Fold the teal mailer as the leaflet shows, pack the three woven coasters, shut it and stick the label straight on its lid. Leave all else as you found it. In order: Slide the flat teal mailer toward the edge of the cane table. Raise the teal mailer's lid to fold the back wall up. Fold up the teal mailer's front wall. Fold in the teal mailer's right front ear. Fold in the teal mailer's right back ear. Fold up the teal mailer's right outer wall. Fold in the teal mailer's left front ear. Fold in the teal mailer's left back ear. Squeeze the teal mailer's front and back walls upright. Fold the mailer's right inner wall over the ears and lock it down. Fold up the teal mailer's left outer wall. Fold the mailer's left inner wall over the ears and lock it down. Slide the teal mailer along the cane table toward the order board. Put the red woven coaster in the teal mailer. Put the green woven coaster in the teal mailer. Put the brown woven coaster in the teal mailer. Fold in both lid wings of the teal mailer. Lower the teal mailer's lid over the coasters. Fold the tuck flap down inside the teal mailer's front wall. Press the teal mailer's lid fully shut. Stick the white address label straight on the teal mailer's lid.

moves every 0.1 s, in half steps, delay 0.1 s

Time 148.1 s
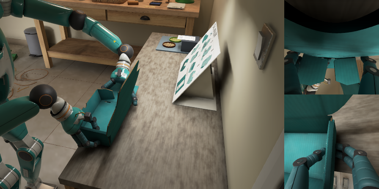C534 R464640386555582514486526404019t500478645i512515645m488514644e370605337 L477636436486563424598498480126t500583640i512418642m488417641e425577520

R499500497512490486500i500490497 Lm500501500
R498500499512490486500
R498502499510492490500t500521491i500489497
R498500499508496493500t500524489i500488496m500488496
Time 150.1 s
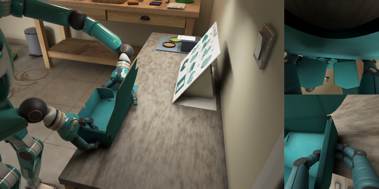C534 R464640385563573526497536407019t500478645i512515645m488513643e362608333 L476636436486563424598498480126t500584640i512417642m488417642e425577519

R500524500498498490500t500528486i500486495m500487497
R500526500498498492500m500489497
R500528500498498492500t500527487i500484493m500487496
R500528500498498492500
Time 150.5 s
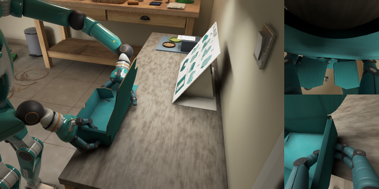C534 R464641385569568525500534406017t500478645i512513645m488511642e359610333 L476636436486563424598498480126t500584640i512417642m488417642e425577519

R500526500498498492500
R500526500498500492500
R502526501497500489500
R502526501498498492500 Lm500502501
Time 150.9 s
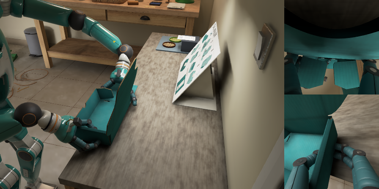C534 R463641385572565524502533406017t500477645i512512645m488510641e357612334 L476637436486563424598498480126t500584640i512417642m488417642e425578519

hold
hold
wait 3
R503530499
R503536499
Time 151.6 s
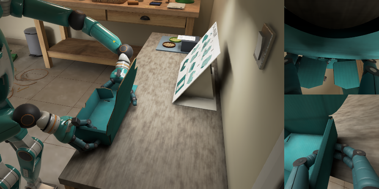C534 R463641385575562523503532405017t500477645i512512645m488510641e356613334 L476636436486563424598497480126t500584640i512417641m488417641e425577520

R503540499499498497500
R502542501497498494500
R501544498495498493500
R501546498495498493500
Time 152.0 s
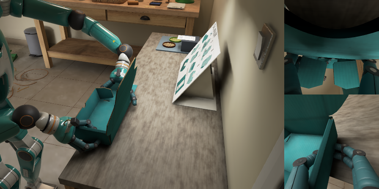C534 R463641385577560523504531405017t500477645i512512645m488510640e355613334 L476636436486563424598497480126t500584640i512417641m488417641e425577519

R501546498495498493500
hold
hold
hold
R500532496
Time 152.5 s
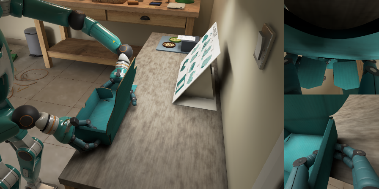C534 R463641386577559523504531405017t500477645i512512645m488510641e354614335 L476637436486563424598498480126t500584640i512417641m488417641e425577519

R498518495496500495500t500521491i500489495m500491499
R499514497494502503500t500507498i500496499m500497500 Lm500504502
R500512500491506513500t500499500i500501500m500501500
R500510504489508521500t500499500i500501500m500502500
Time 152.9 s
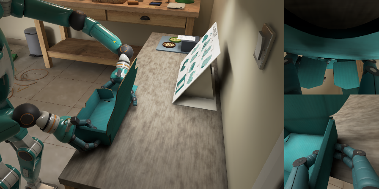C534 R463641386576562521502529404018t500477645i512513645m488510641e356614335 L476637436486563424598498480126t500584640i512417641m488417641e425578520

R499508506489508524500m500502500 L502500501
R499506506490508527500 L503500511m500501501
R499506506490510527500 L504498522
R499504506489510528500 L505498528m500499500
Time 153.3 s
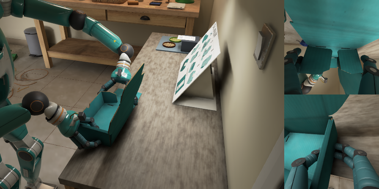C534 R464641386565575511492521403023t500473646i512515645m488512641e364611338 L477636436486563423598497480126t500584640i512417641m488420643e425577520

R498504508491510529500 L505498528504500502500t500497502i500505503m500504503
R500502509491510529500t500503499e551468523 L506496526512504504500t500490505i500513505m500512504
R502502508493508526500i500499499e551460516 L508494527521506507500t500489505m500514503
R503502504496504516500m500498499 L509492525528508508500t500491504i500510503m500512502
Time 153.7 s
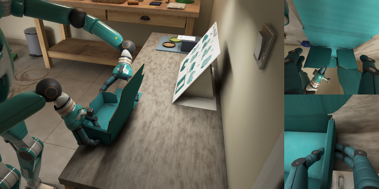C534 R463641387549587501481512403023t500474646i512515645m488513642e375605344 L478634442485565426598499479126t500580642i512422644m488423645e425575521

Ri500498499 L509492525528508506500t500494501i500511501m500512500
R500504500499500502500 L505496516t500495500i500513500m500512500
Rt500503499 L502500505506502501500t500495500i500512500m500511500
Rm500497499 L499504502t500490500i500511500m500511500
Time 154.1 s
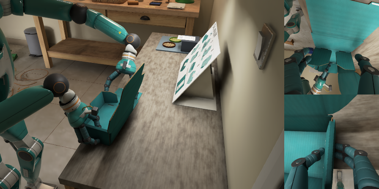C534 R464641387543590498478508403023t500475645i512515645m488513641e379601345 L480633448479576439597507475110t500569645i512440647m488443647e428569517

Ri500497500 Lt500489500i500512500m500512500
R498502499 Lt500490500i500512500m500505500
Rt500502500 Lt500491500i500505500m500505500
Ri500497499m500496498 Lt500491500i500504500
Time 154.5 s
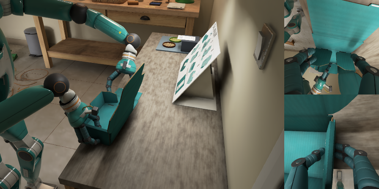C534 R464641387543590498478508403022t500475645i512515645m488513641e379601345 L480633448479577439596507475088t500558646i512452647m488453647e428568517

Lt500491500
Lt500499500i500503500m500502500
Lt500491500i500510499m500510499
Lt500497500i500501500m500501500
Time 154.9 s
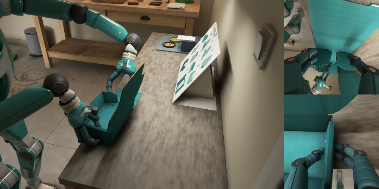C534 R464641387543590498478508403022t500475645i512514645m488512641e379601345 L480633448479577439597507475076t500549646i512456647m488456647e428569517

Lt500495500i500502500m500502500
Lt500500499i500496500m500496500
Rt500503499 Li500497500m500497500
Rt500504499 L500506496t500501500
L499510493
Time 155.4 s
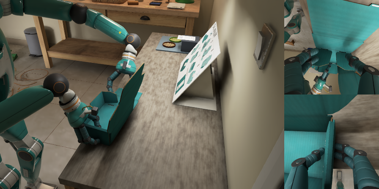C534 R464641387543590498478508403022t500475645i512514645m488512641e379601345 L480633448479577439597507475070t500545645i512458646m488458646e428569517

L500512491
L499512493
L500508496
hold
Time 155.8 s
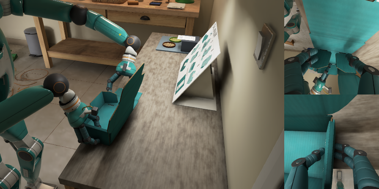C534 R464641387543590498478508403021t500475645i512514645m488512641e379601345 L480635446479576439597507475072t500545646i512457646m488456647e429570515

hold
hold
hold
R500498500t500499500i500501499m500500499 L507510495500504500500
R501496503500502500500t500501500m500499500 L514518491500510500500
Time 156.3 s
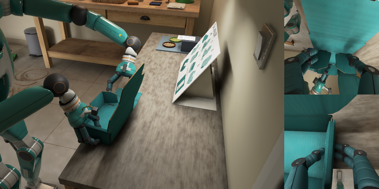C534 R463641387543590498478508403021t500475645i512514645m488512641e379601345 L480635446478577439596507475072t500545646i512457646m488456647e429570515

R505494507498510499500t500501500e516486504 L517520489500512500500
R509492514496516500500t500501500m500499500e525478509 L514516491500510500500
R508494511497512501500e519482510 L507510495
R502496508499506502500i500501501 L504506497500502500500
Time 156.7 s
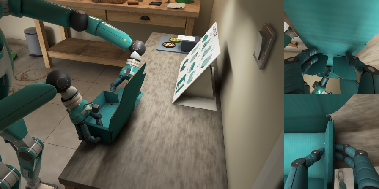C534 R465640389542590493471506405024t500474646i512516644m488515642e382599346 L483639444474576441594507467072t500545646i512456646m488456647e431573503

Rm500497498
hold
R502502501t500500499m500496498
Li500501501
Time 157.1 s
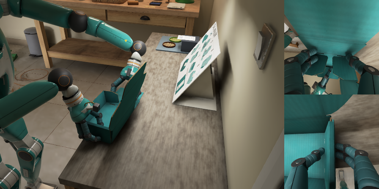C534 R465639389542591492469506405025t500474646i512517645m488516642e383598347 L483639444473576441594507467072t500545646i512455646m488456647e431573500

Ri500499500m500495498
L500510500
Rm500494498 L500516500500500500500
Rt500501500 L498522499
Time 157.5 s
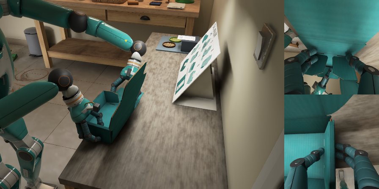C534 R465639389542591492470506405026t500473645i512517645m488516642e383598347 L484639444473576441594507467072t500545646i512455646m488456647e431573499

L498526499
Rm500494497 L498528499i500502501
Li500503501
L497530501t500501500
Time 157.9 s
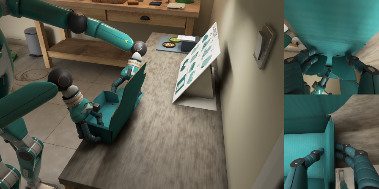C534 R465640389542591492470506405026t500473645i512517645m488515641e383598347 L484639443473576441594507467072t500544645i512454646m488456647e431574496

Rm500494497 Li500504501
hold
Lt500502500i500505501
R504496502501500498500t500500501i500499502m500506505 Li500505502
R504496500504500497500t500499500m500509505 Lt500502501i500506502
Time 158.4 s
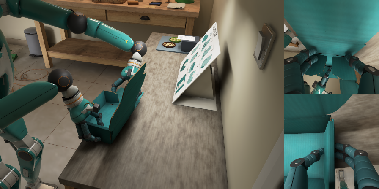C534 R465640389542591492470506405026t500473645i512517645m488515641e383598347 L484639443473576440594507466072t500544645i512454646m488456647e431574496

R506498497505500498500t500501500i500502501m500507504 Lt500502501
R506498492t500512497i500493497m500496500 Lt500502501i500506502
R503498490501500498500t500522493i500485493m500486496 Li500506502
R500498491t500523491i500483493m500484495 Li500507502
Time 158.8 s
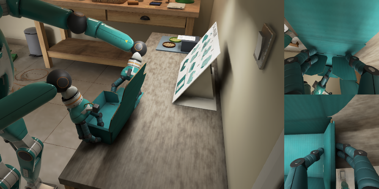C534 R465640389543590495470509405029t500474645i512517647m488521646e382598346 L484639444473576441594508466072t500545645i512454646m488456647e431574496

R500498491500500500500t500514495i500489496m500492497
Rt500515494i500489496m500495498 Lt500503501
Rt500518492i500489495m500493497
Rt500521490i500487494m500491496 Li500508501
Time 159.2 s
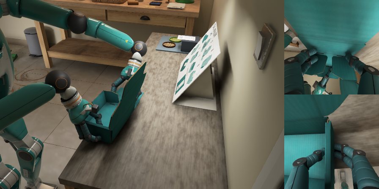C534 R465639389544590496470510405016t500480644i512512644m488513644e382598345 L484639444472576441594508466072t500545646i512455647m488456647e431574496

hold
Rt500524490i500484494m500488496 Lt500503500
Rt500523490
hold
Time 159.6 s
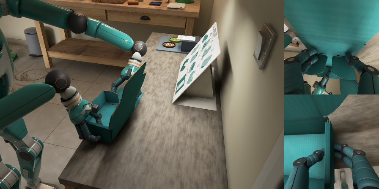C534 R465639388544590495470510405014t500481644i512511644m488512643e382598345 L484639444473576441594508466072t500545646i512455647m488456647e431574496

Lt500503500i500509501
R503500495500500500500
R501500494505496496500
R499500493510492490500
R500500491512490486500 Li500509500
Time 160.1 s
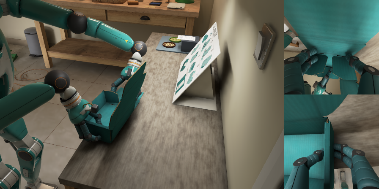C534 R465639388546589498472512405013t500480644i512511644m488511644e379600342 L484639444472576441594508466072t500545645i512455647m488456647e431574496

R500500491513490484500
R502498492513490484500t500525488i500486494
R502498492513490484500
R502500492513490484500 Li500510501
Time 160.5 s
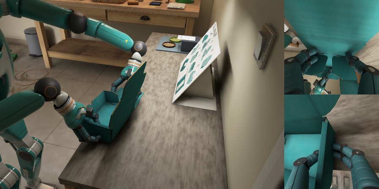C534 R464639388554584508480522405013t500479645i512510644m488509643e374602338 L484639444473576441594507466072t500545645i512455646m488456647e431574496

R502500492515490485500i500488495m500492497
R501498494515490485500
R501498494512490486500i500489496m500493498 Li500511501
R503498495508492489500
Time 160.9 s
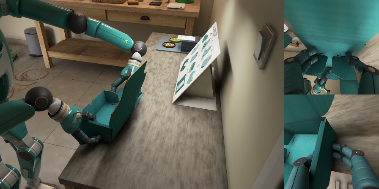C534 R464639388560577520489532406014t500478646i512509644m488509642e368605334 L484639443473576440594507466072t500545645i512455646m488456647e431574496

L497530501
hold
R501496498505496496500 Lt500503500
Li500512500
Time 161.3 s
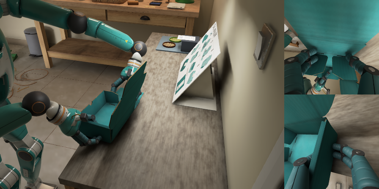C534 R464639388563575523492535407015t500478646i512510644m488510642e366605333 L484639443472575440594508466072t500545645i512455646m488456647e431574497

hold
R501498498504498497500t500521491i500490497m500494499 Li500512501
R502500501496502507500t500507497i500497499m500498499
R503502504491508518500t500499500i500501500m500501500 Lt500502501
R503504506487512525500t500498500i500502500m500502500
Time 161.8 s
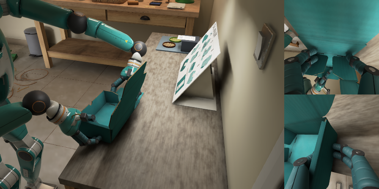C534 R464639388561576520490533406016t500478646i512510645m488510643e367605334 L483639443472575441594508466073t500546645i512456646m488456647e431574496

R502508508483514527500t500498500i500503500m500503500
R502506508483512527500i500502500 L499532502
R501504507483510527500
R502504505483508527500 Lt500501500
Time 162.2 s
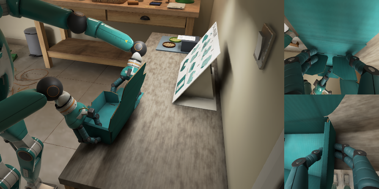C534 R464640388547588505475519405024t500474646i512514645m488514643e378600341 L483639443472576441594508466073t500546646i512456647m488456647e431574496

R503504506483508527500t500501499
R502504508481508526500 Li500511500
R502504508483508523500i500499499
R502504505490506515500e528476524
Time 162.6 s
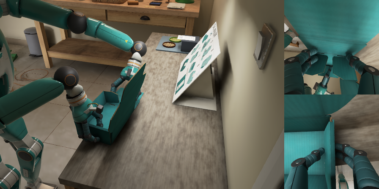C534 R464640389529595490467500406024t500474645i512515645m488515643e388594350 L483639443472576441594508466073t500546645i512456647m488456647e431574496

R503502504495502509500
Ri500497499m500497499
Lt500500501
hold
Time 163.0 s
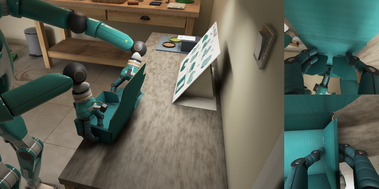C534 R463640389522596484465493407025t500474645i512516645m488516643e392590353 L483639443473576440594507466072t500546646i512456646m488456647e431574497

Rt500501500i500497499
Rt500504499i500500501m500502502
Rt500515495i500493498m500495500
Rt500524490i500485494m500487496
Rt500523490i500481492m500483493
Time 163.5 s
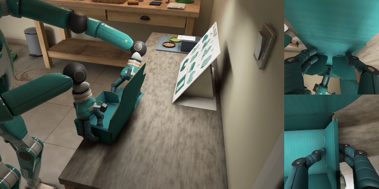C534 R463640389522596484465493407018t500480643i512515645m488516644e392590353 L484639443473575440594507466072t500545646i512455646m488456647e431574497

Rt500518492i500479491m500481492 Lt500500499
R504502502t500516493
R504502502t500516493 Li500512501
R504502502t500517493i500482493m500484494
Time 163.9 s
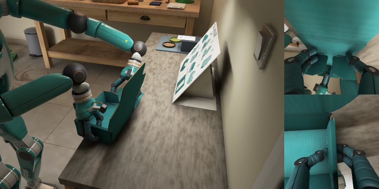C534 R463640388522596484464493407009t500485642i512511644m488511643e391590353 L483639443472576441594508466073t500546645i512456646m488456647e431574497

Lt500499501
hold
hold
hold
R503502499 Li500512501
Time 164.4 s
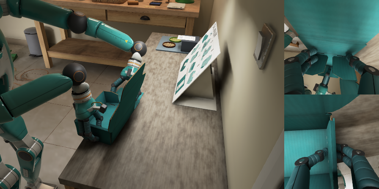C534 R463640388522596484465493407009t500485643i512511645m488511644e391590353 L483639443472576441594508466072t500546645i512456647m488456647e431574497

R502502496503500499500 Lt500499500
R502500496507498495500
R501500494513496489500t500520491i500481491m500483492
R501500494516494486500 Lt500498501
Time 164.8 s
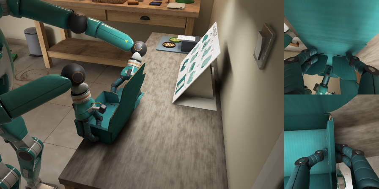C534 R463640388523596487465495406009t500484643i512510645m488510644e390591351 L483639443472575441594508466072t500546645i512456647m488456647e431574497

R501502494517494489500
R503500495517494489500
R502500496516494486500t500522490i500484493 Lt500498500
R502502496516494488500 Li500512500
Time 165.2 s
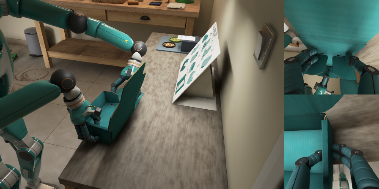C534 R463640387532595500470510405006t500484644i512507644m488507642e384594343 L484639443472576441594508466072t500545646i512456647m488456647e431574497

R504502497515494490500
R504502497510496494500
R504502497506500497500
Rt500523488m500489495
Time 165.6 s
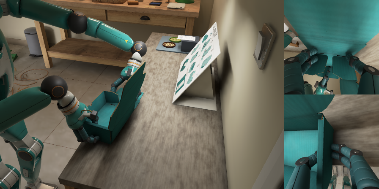C534 R462640387539591511475522406005t500484645i512506643m488505641e379597339 L484639443472576441594508466072t500546646i512456647m488456647e431574497

hold
R504502500
hold
R504502500499498497500 Lt500497500
R503504499499498488500
R503504499502496479500
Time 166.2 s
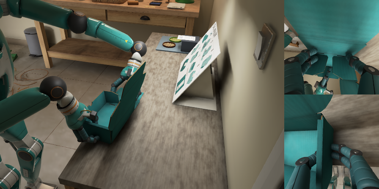C534 R463640387540591511475522406005t500484645i512505643m488505641e379598338 L484639443472576441594508466072t500546646i512456647m488456647e431574497

R501504498503496474500
R503502499501496473500m500490497 Li500513500
R503502499501496473500
R504502497502494476500
